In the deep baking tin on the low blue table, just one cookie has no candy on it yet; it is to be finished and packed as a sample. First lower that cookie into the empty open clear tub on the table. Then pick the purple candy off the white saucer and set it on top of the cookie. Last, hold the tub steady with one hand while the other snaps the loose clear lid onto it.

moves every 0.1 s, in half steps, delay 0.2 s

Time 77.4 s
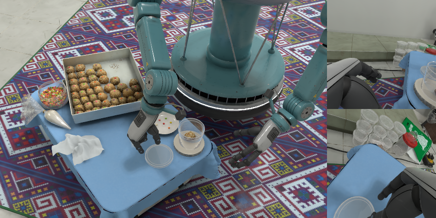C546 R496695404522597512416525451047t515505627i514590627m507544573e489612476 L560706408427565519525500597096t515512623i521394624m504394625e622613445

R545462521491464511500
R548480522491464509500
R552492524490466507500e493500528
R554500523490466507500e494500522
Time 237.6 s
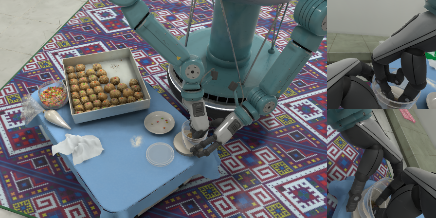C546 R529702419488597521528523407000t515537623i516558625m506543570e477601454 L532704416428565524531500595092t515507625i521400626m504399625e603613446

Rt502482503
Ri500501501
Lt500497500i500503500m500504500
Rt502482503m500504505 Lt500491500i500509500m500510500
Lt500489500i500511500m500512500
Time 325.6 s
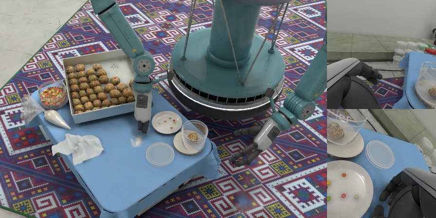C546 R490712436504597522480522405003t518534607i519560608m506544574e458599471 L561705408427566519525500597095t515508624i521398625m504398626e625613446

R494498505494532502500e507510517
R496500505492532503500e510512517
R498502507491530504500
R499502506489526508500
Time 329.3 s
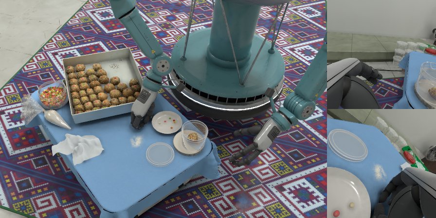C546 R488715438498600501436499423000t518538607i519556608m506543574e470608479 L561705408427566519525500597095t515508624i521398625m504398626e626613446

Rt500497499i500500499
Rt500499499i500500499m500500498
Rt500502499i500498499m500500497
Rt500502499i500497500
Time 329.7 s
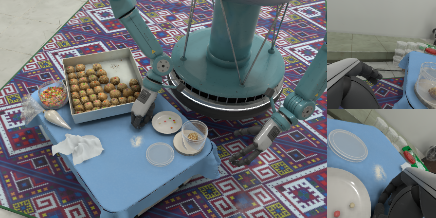C546 R488715438498600501436500423000t518537606i519554607m506543574e470608479 L561705408427566519525500597095t515508624i521398625m504398626e626613446

Rm500500497
hold
hold
hold
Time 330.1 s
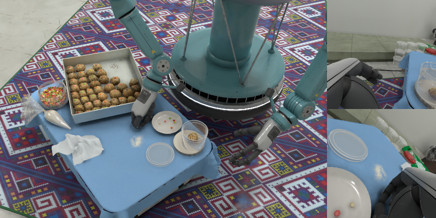C546 R488715438498600501436499423000t518537606i519553608m506544570e470608479 L561705408427566519525500597095t515508624i521398625m504398626e626613446

hold
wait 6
R501500502
R501496502
R500492500
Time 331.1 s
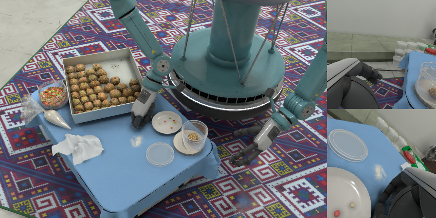C546 R488715438498600501436500423000t518537606i519553608m506544570e470608479 L561705408427566519525500597095t515508624i521398625m504398626e626613446

R499486498
R499484498
R500482500e485490496
R500482500
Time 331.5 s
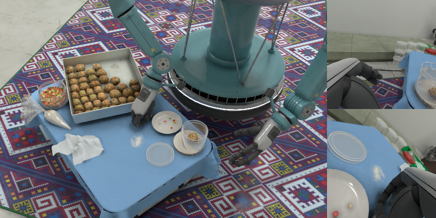C546 R488713438498600501436500423000t518537606i519553608m506544570e467607480 L561705408427566519525500597095t515508624i521398625m504398626e626613446

R500484500
R500488500
R500490500
R500494500
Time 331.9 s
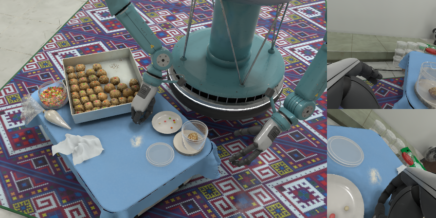C546 R488709438498600501436500423000t518537606i519553608m506544570e465605480 L561705408427566519525500597095t515508624i521398625m504398626e625613446

hold
hold
hold
R503500498
R506498495
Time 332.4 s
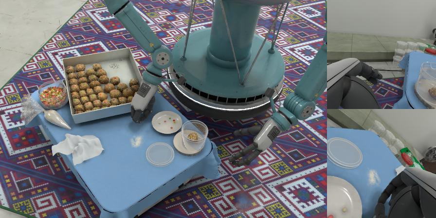C546 R488709438498600501436500423000t518537606i519553608m506544570e464605480 L561705408427566519525500597095t515508624i521398625m504398626e625613446

R510498490500498500500
R514496485500494500500
R517494480499494498500
R521494477500494497500
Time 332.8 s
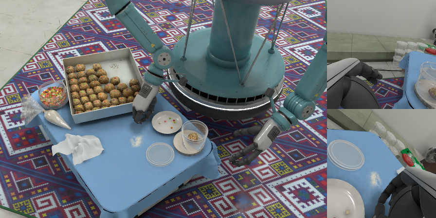C546 R490708436498600501437500422000t518537606i519553608m506544570e465605479 L561705408427566519525500597095t515508624i521398625m504398626e625613446

R524494475500492497500
R527494473499490498500
R530494473499490498500
R530496473499490498500e512502479
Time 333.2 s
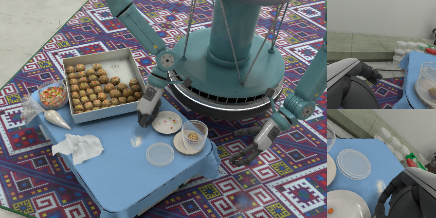C546 R495707431500600501442500419000t518537606i519553608m506544570e466606476 L561705408427566519525500597095t515508624i521398625m504398626e625613446

R529498476499486498500e512500476
R531500478499482498500
R529500479500482500500
R529504482500482500500
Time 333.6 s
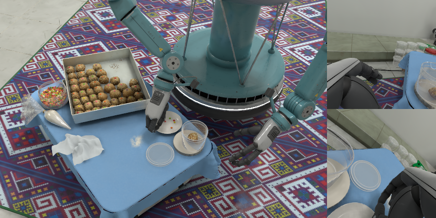C546 R501706425501600500450500413000t518537606i519553608m506544570e469606472 L561705408427566519525500597095t515508624i521398625m504398626e625613446

R527504483499482498500
R527504486499484498500
R523504488500484500500
R520506490500486500500
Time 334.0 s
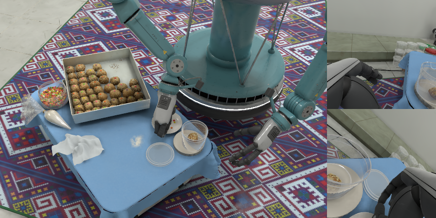C546 R507707422501600500462500408000t518537606i519553608m506544570e472606469 L561705408427566519525500597095t515508624i521398625m504398626e625613446

R516506491499488498500
R515504494500490497500
R509502496
R506502498500496500500
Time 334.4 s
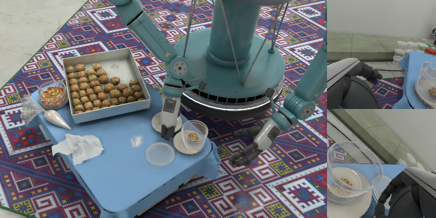C546 R511708420502600500471500404000t518537606i519553608m506544570e474606468 L561705408427566519525500597095t515508624i521398625m504398626e625613446

hold
R502500499
hold
hold
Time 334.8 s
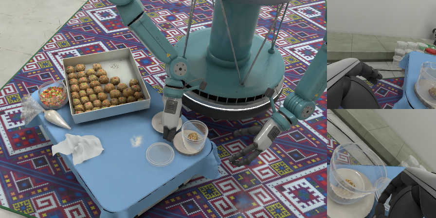C546 R512708420502600500472500404000t518537606i519553608m506544570e475607468 L561705408427566519525500597095t515508624i521398625m504398626e625613446

R503502500
hold
R504506502
R503508500
R504510499
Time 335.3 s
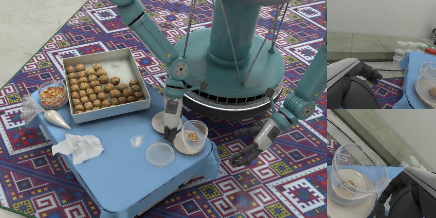C546 R512709420502600500472500404000t518537606i519553608m506544570e475607468 L561705408427566519525500597095t515508624i521398625m504398626e625613446

R503510500
R501508502
R500508500
R499506498
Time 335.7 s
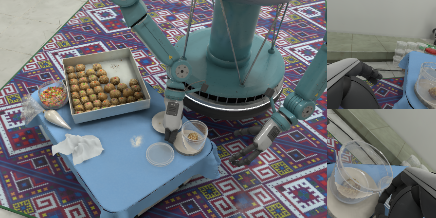C546 R513711420502600500472500404000t518537606i519553608m506544570e478608468 L561705408427566519525500597095t515508624i521398625m504398626e625613446

R502506499
hold
hold
hold
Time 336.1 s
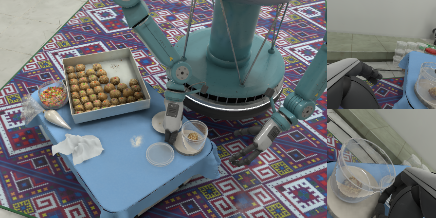C546 R513712420502600500472500404000t518537606i519553608m506544570e479608468 L561705408427566519525500597095t515508624i521398625m504398626e625613446

Rt500501500i500499499
Rt499500500i500499500
Rt500499500i500501500
Rt500498500i500502500
Rt501497500i500503500
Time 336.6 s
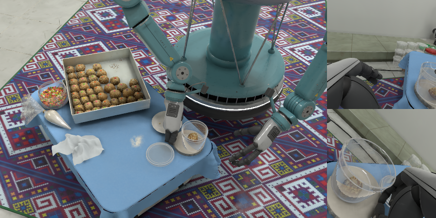C546 R513712420502600500472500404000t517537606i519553608m506544570e479608468 L561705408427566519525500597095t515508624i521398625m504398626e625613446

Rt500497500i499506500m500500502
Rt500499500
Rm500500502
Rm500500502
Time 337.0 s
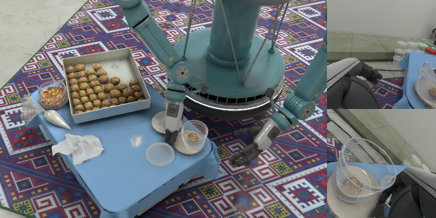C546 R513712420502600500472500404001t518534606i519557608m506543570e479608468 L561705408427566519525500597095t515508624i521398625m504398626e625613446

Rm500500502
Rm500500502
hold
Rm500500501
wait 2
R500496500
R500492500
R497486500e482494493
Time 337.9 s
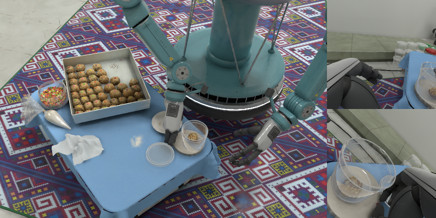C546 R513712420502600500472500404002t518534606i518560608m506543574e479608468 L561705408427566519525500597095t515508624i521398625m504398626e625613446

R494482502
R488478504
R484476505
R478474504
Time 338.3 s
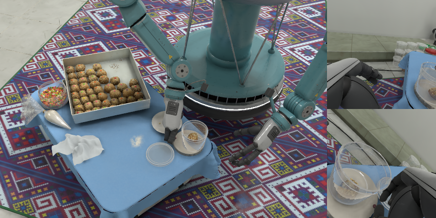C546 R513709420502600500472500404002t518534606i518560608m506543574e474607467 L560705408427566519525500597095t515508624i521398625m504398626e625613446

R475476506
R475482506
R482488506
R491494504
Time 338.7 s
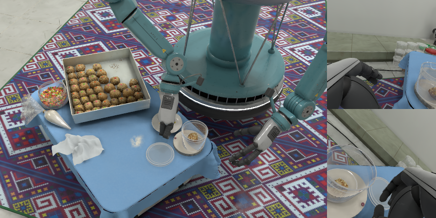C546 R508703421502600500472500404002t518534606i518560608m506543574e467604469 L561705408427566519525500597095t515508624i521398625m504398626e625613446

hold
R500500500
hold
hold
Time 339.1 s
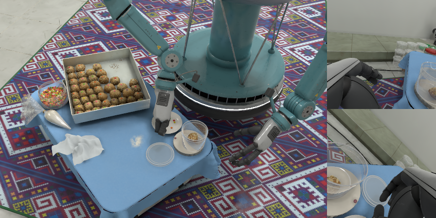C546 R506702422502600500472500404002t518534606i518560608m506543574e465603469 L561705408427566519525500597095t515508624i521398625m504398626e625613446

Rt500496505i499505506
Rt500485514i497519515
Rt499468518i496535517
Rt500462513i497536510
Rt499468505i500528501
Rt498482499
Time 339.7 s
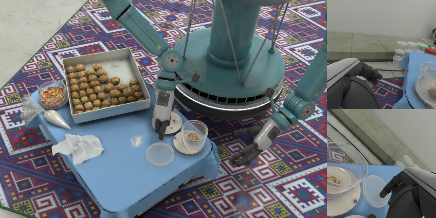C546 R506702422502600500472500404047t517507625i514593626m506543574e465603469 L561705408427566519525500597095t515508624i521398625m504398626e625613446

Rt498492498
hold
hold
R500500500500502500500t500508501i500494501
R500500500500504500500t500514501i500488501
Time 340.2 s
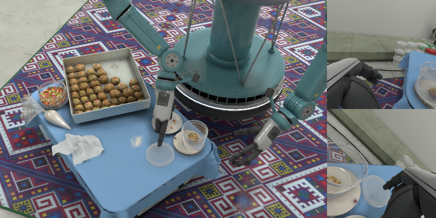C546 R506702422502600500472500404070t515488623i515604624m506543574e465603469 L561705408427566519525500597095t515508624i521398625m504398626e625613446

R497500500502506499500t500516501i500488501
R497500500503508498500t499513500i500493499
R497498500505512496500t499513500i500493499
R497498500505514496500t500514500i500490500e500498493
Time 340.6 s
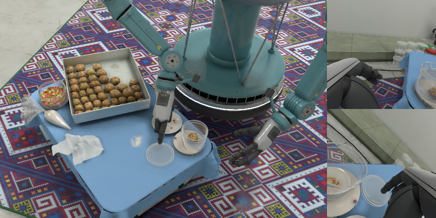C546 R505702422502600501468502405048t515504624i515590626m506543574e465603469 L561705408427566519525500597095t515508624i521398625m504398626e625613446

R494500499505516496500t500513500i500489500
R494500499506518495500t500511500i500488500
R493498500508520494500t500509500i500489500
R493498500508522494500t500508500i500488500
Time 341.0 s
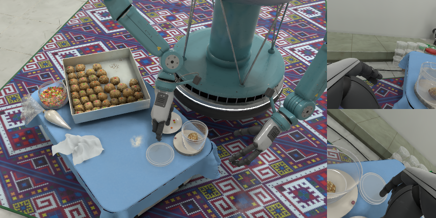C546 R505702422506600504458507410027t515519624i515579626m506543574e465603469 L561705408427566519525500597095t515508624i521398625m504398626e626613446

R492498499508526494500t500509500i500487500
R493498498510526493500i500491500
R494500499510528493500t501509498i501489497m500500499
R493500500510530493500t500501500i500497500m500500501
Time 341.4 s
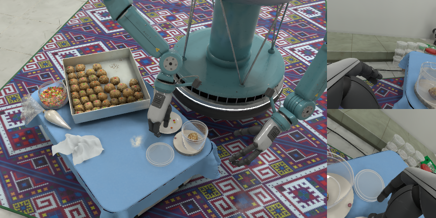C546 R503702422512599509443514419011t515528625i515564626m506543574e466603469 L561705408427566519525500597095t515508624i521398625m504398626e626613446

R493498500511530492500t500500499i500497499m500500501e504498492
R493498498511530492500t501512496i502487496m500500499
R496498498511532492500t500500501i500500501m499500500
R496498501511532492500t500503499i500497499m500500499
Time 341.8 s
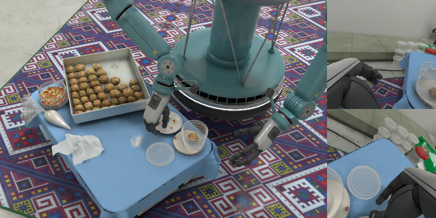C546 R502701422520597513428524435003t515533623i516558624m506543574e466603468 L561705408427566519525500597095t515508624i521398625m504398626e625612446

R496498501510532493500t501510497i502491497m500500497
R497498500509532491500t500498501i500505501m500500501
R500498500506532491500i499507502m500500501
R500496500503532490500e498500501
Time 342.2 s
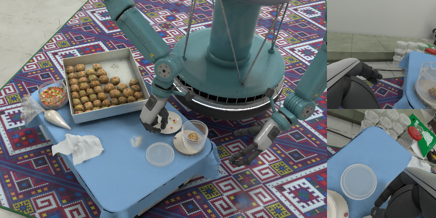C546 R502701422530594514416533456000t516539622i517552623m506543572e467604468 L561705408427566519525500597095t515508624i521398625m504398626e625613446

R504498502501532492500i499504501
R504500502501532492500
R507500502503530490500
R507500500503530490500
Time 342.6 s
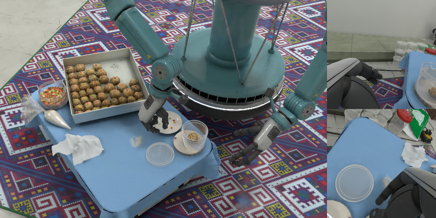C546 R503700422539592508411539477004t515533624i516560625m506543574e468604469 L561705408427566519525500597095t515508624i521398625m504398626e625613446

R507502500501530492500
R508506501501528492500
R510506500501526492500
R513508501500526493500e509504499
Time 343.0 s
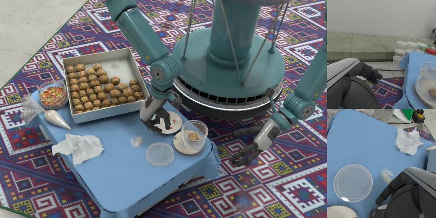C546 R505701422546589500411546497004t515533624i516560626m506543574e470606471 L561705408427566519525500597095t515508624i521398625m504398626e625613446

R513508501501524494500e509504499
R512508499501520494500
R512510499500516497500
R510510500500514500500
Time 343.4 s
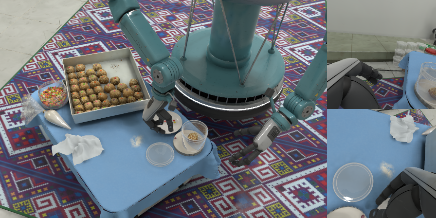C546 R507702421549587492414550513004t515533624i516560626m506543574e472607471 L560705408427566519525500597095t515508624i521398625m504398626e625613446

R510508500500512500500
R510508500500510500500
R507508500500508500500
R507506500
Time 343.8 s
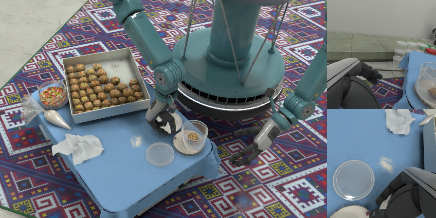C546 R510704421549587488416550521004t515533624i516560626m506543574e475608471 L561705408427566519525500597095t515508624i521398625m504398626e625613446

R504504499500504500500
hold
hold
hold
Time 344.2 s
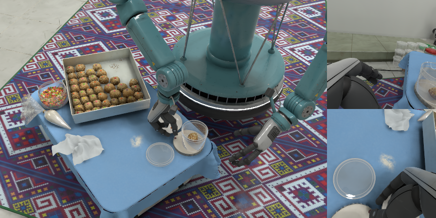C546 R511705421548587486417550523004t515533624i516560626m506543574e477608470 L561705408427566519525500597095t515508624i521398625m504398626e625613446

R503504500
R504506499
R508508497
R508510497
R506510498
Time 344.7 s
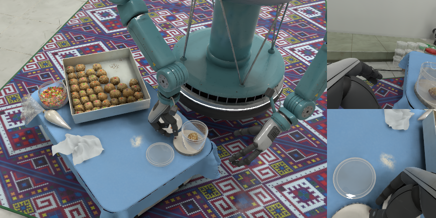C546 R511706421548587486417550523004t515533624i516560626m506543574e478609470 L561705408427566519525500597095t515508624i521398625m504398626e625613446

R504510499
R506508498
R506506498
R504504499
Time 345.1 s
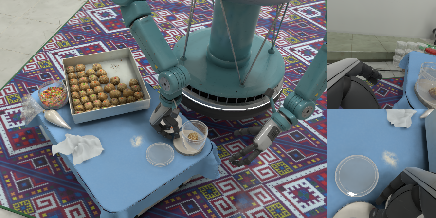C546 R513708420548587486417550523004t515533624i516560626m506543574e481609469 L561705408427566519525500597095t515508624i521398625m504398626e625613446

hold
R500502500
hold
hold
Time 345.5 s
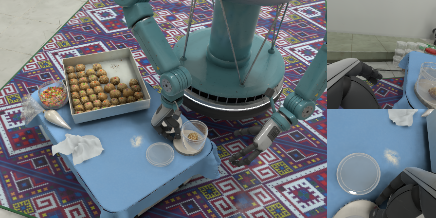C546 R513709420548587486417550523004t515533624i516560626m506543574e482609468 L561705408427566519525500597095t515508624i521398625m504398626e625613446

Ri500499500
Rt500505499i500496499m500500499
Rt500509497i501491497m500500497
Rt501513496i502487496
R502502499t500498501i500502501m500500501
Rt500498501i500503501m500500502
Rt500494502i499506502
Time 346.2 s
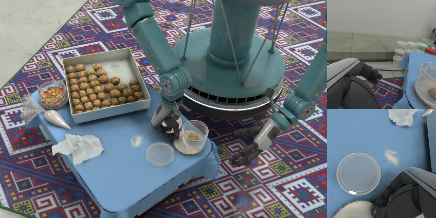C546 R513709420548587486417550523000t516541622i517552623m506544572e482609468 L561705408427566519525500597095t515508624i521398625m504398626e625613446

Rt500497501m500500501
hold
hold
Rt500498500i500503500
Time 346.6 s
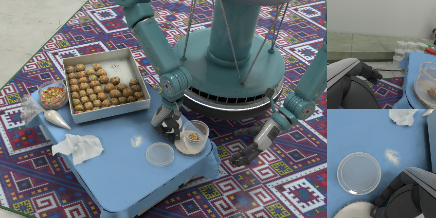C546 R513709420548587486417550523001t515535624i516558625m506543574e482609468 L561705408427566519525500597095t515508624i521398625m504398626e625613446

Rt500498500
hold
Ri499502500
hold
hold
R500498500i499502501
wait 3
